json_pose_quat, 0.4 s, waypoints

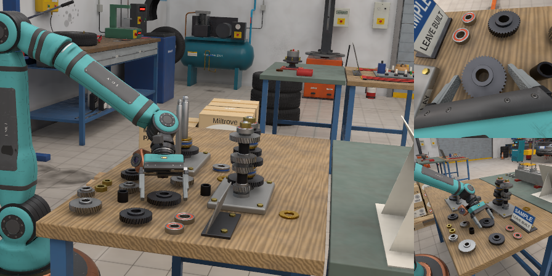R 567 -130 21, 24 -67 -71, -94 -34 0, 107. Base. Camera 983 -1557 536, -20 95 -23, 97 22 5
{"arm": {"position": [0.567, -0.130, 0.021], "rotation": [0.221, 0.756, -0.531, 0.313], "gripper": 0.107}, "base": [0.000, 0.000, 0.000]}

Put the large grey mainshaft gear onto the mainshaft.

{"arm": {"position": [0.566, -0.128, 0.028], "rotation": [0.222, 0.753, -0.536, 0.311], "gripper": 0.078}}
